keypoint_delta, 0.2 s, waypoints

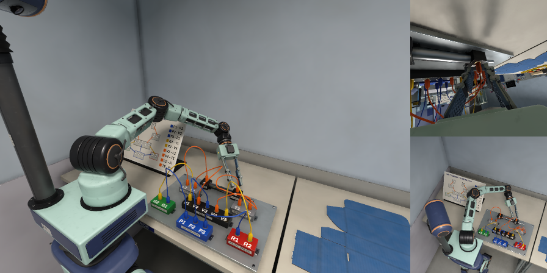R 153 541 747, 21 62 -76, 96 1 27, 28. Base. Camera 617, 1 39 92, 100 -2 0

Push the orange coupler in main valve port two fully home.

R492469525500500500500500500 B500500500
